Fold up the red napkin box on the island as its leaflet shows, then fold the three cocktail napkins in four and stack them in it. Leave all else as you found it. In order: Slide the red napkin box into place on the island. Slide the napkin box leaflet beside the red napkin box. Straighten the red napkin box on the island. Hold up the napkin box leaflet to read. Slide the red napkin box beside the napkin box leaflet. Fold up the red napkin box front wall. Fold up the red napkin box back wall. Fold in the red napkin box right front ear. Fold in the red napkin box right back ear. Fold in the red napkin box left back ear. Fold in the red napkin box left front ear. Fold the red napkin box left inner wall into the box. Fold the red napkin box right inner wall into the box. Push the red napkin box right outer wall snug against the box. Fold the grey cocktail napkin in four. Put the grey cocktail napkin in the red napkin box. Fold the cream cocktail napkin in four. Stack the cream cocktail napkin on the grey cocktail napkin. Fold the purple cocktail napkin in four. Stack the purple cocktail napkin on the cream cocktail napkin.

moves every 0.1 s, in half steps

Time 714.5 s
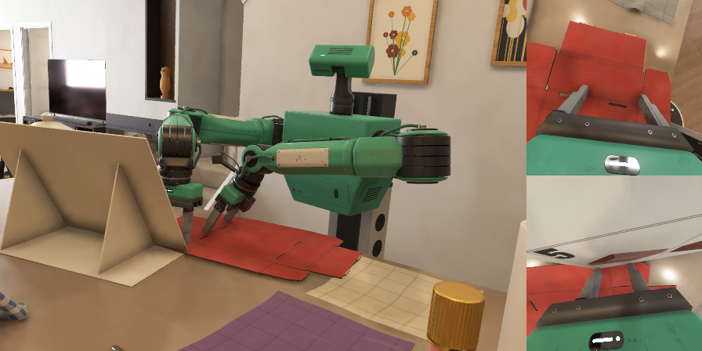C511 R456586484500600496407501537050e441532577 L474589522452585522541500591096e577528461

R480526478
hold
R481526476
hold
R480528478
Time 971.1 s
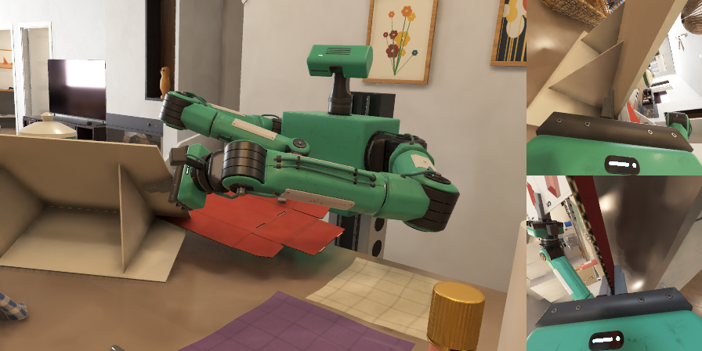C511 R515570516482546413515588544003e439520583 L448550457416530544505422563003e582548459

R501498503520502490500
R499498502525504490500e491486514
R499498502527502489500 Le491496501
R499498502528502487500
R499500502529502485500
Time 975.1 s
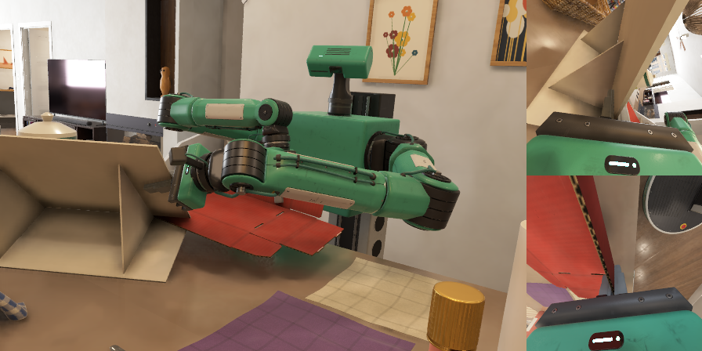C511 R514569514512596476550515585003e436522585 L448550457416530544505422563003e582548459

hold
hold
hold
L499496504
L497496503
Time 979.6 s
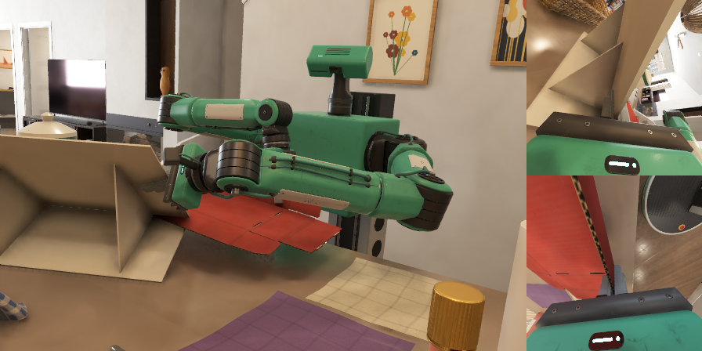C511 R515569514512596476550515585003e436522585 L446549456417529547507422562003e579548460

hold
hold
hold
R501498503
hold
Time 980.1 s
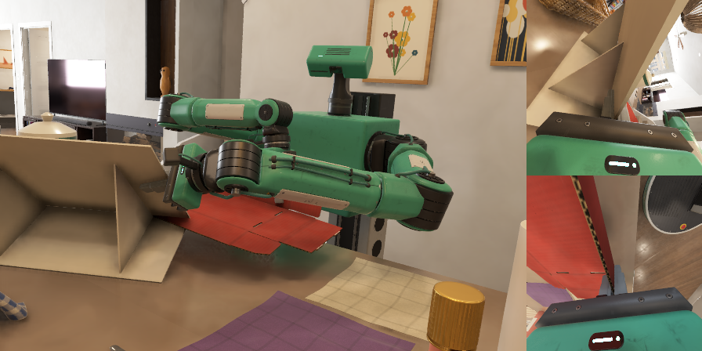C511 R514569514512596476550515586003e436521585 L446549456417530546506422562003e579548460

hold
hold
hold
L499496504
hold
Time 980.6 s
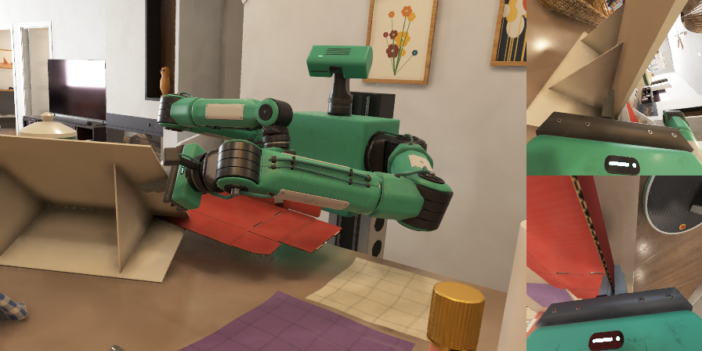C511 R514569514512597477550514586003e436522585 L446549456417530546506422562003e579548460

L497496503
L497496503501502498500
hold
hold
L499496502
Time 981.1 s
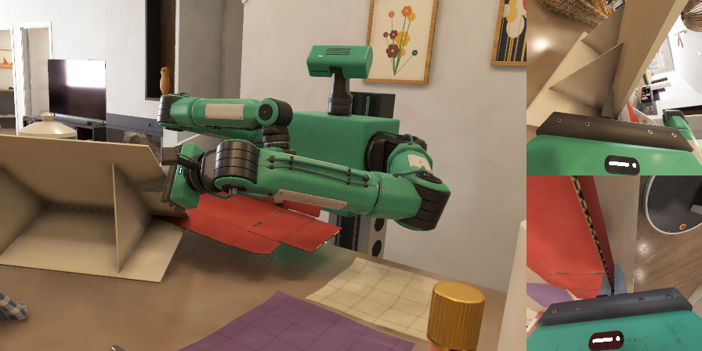C511 R514569514512597477550514586003e436522585 L446549456417530547507422562003e578548460

hold
L497496503
L497496503500500500500
hold
L497496501500500500500
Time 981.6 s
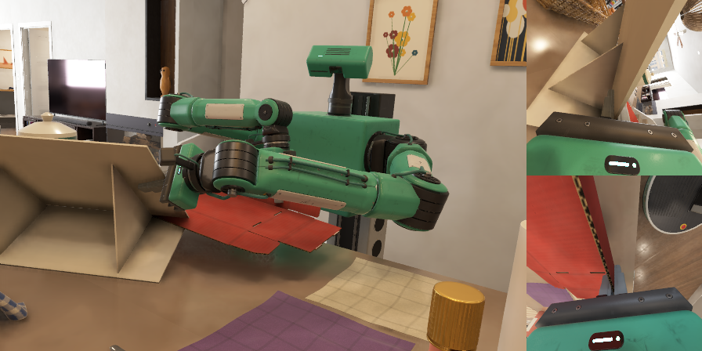C511 R514569514512596476550515585003e436522585 L445549456417530548508422562003e577548460

hold
hold
hold
L497496501500500500500
hold
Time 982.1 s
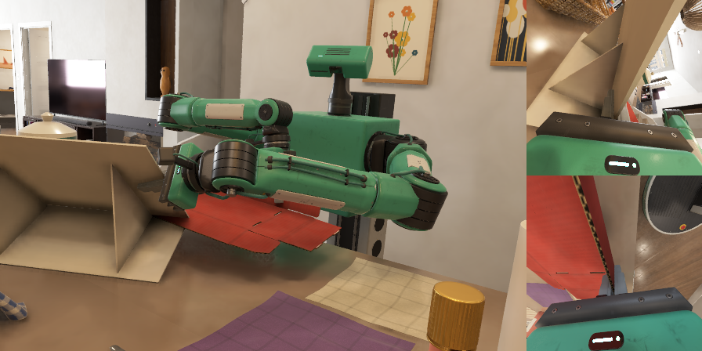C511 R514569514512596476550515586003e436521585 L445549456418530548508422562003e577548461

hold
L497496503
Le489494502
hold
L499496502501500498500
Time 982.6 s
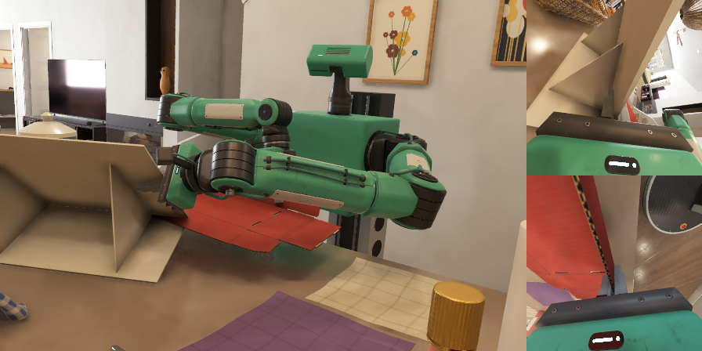C511 R514568514512596475550516585003e436521585 L445549456418529549509422562003e576548461

hold
hold
hold
hold
hold
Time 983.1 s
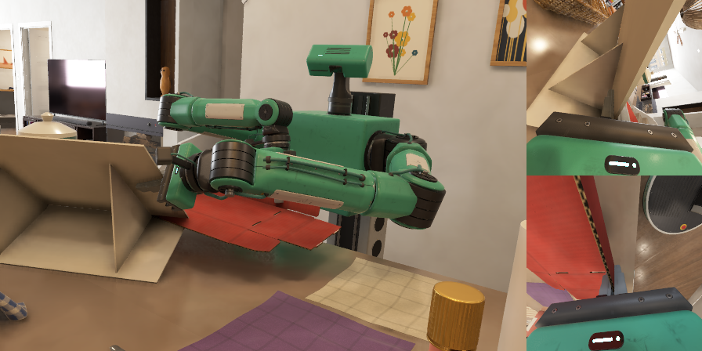C511 R514569514512596476549515586003e436521585 L445549456418530549509422562003e576548461

hold
hold
hold
hold
hold
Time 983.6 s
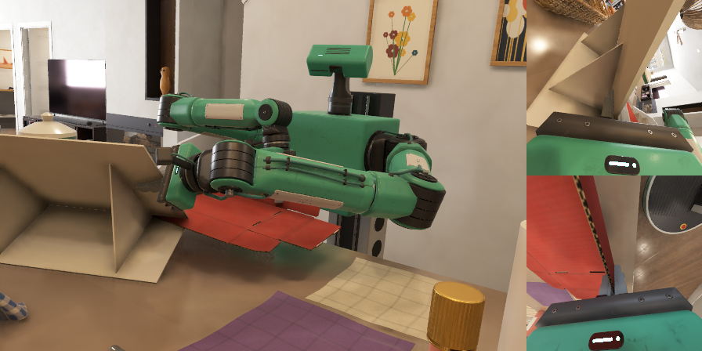C511 R514569514512596476549515586003e436521585 L444549456418530549509422562003e576548461

hold
hold
hold
hold
hold
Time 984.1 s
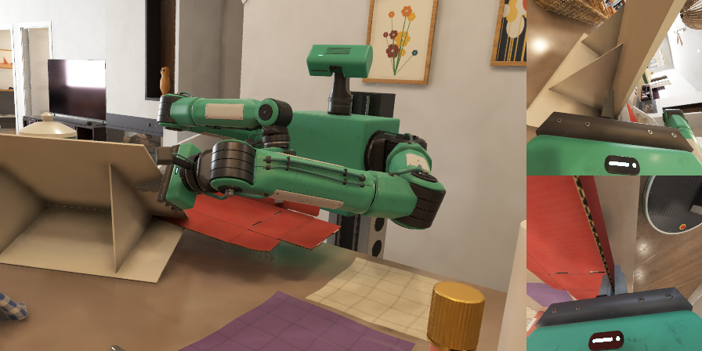C511 R515569514512596476550515585003e436521585 L444549456418529549509422562003e576548461

hold
hold
hold
hold
hold
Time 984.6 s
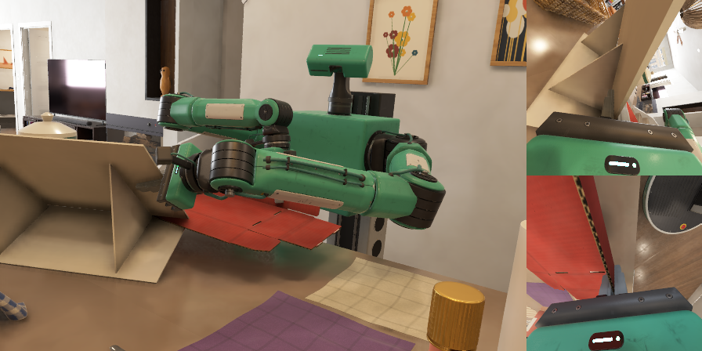C511 R515569514512596476549515586003e436521585 L444549456418530549509422562003e576548461

hold
hold
hold
hold
hold
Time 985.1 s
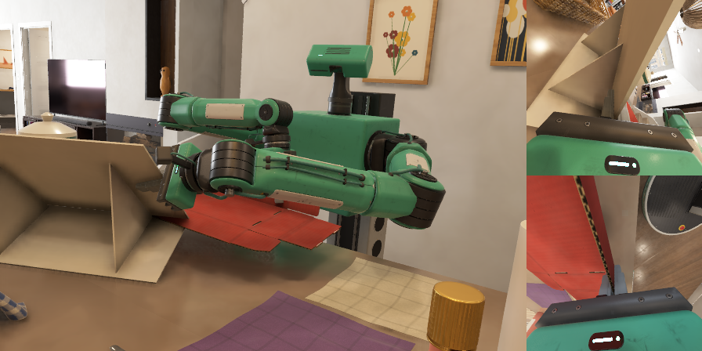C511 R515569514512596476549515586003e436521585 L444549456418530549509422562003e576548461

hold
hold
hold
L499496504503500499500
hold
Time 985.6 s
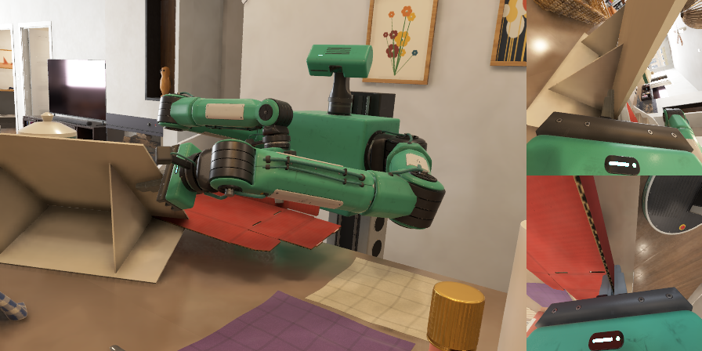C511 R515569514512596476549515586003e436521585 L444549455418529549509422562003e576548461

L499496504
L499496504501500498500
hold
L499498502
L499498502503500499500
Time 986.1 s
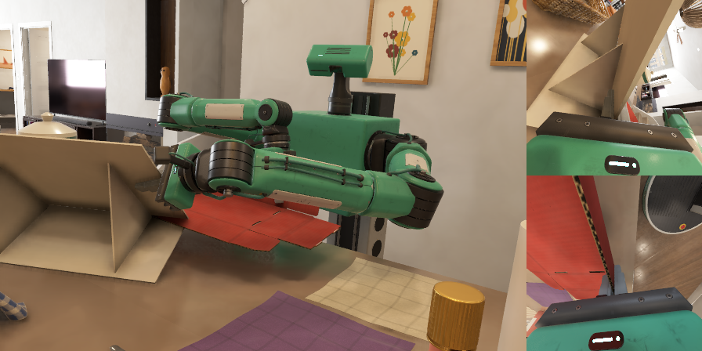C511 R514569514512596476549515586003e436521585 L444549455418529550510422562003e575548461

hold
L499496504501502498500
hold
L497496503
hold
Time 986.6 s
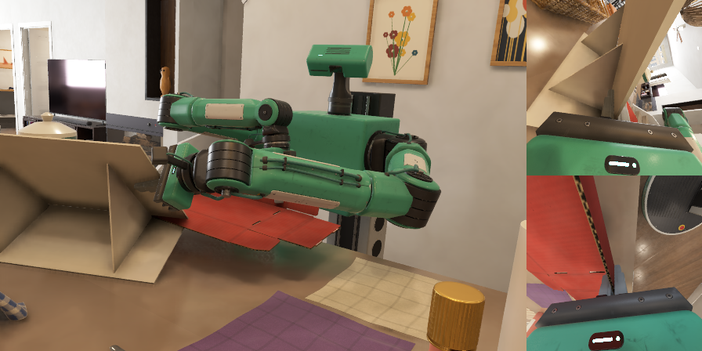C511 R514569514512596476549515586003e436521585 L444549455419529551510422562003e574548461

L499496504501500498500
L499496504
hold
L497496503
L497498503501500498500
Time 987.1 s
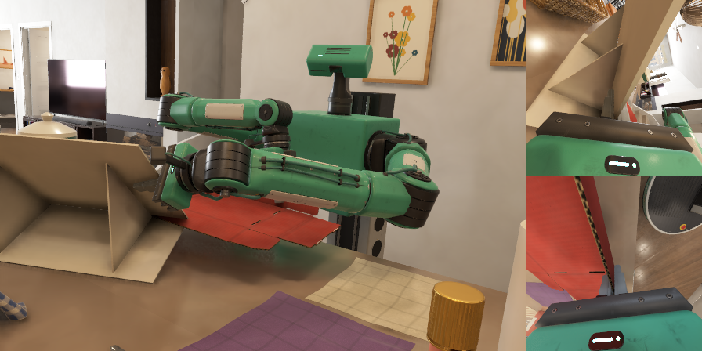C511 R514569514512596476549515586003e436521585 L443549455419530551511422562003e573548462

hold
L499498502501500498500
L499496502
hold
hold
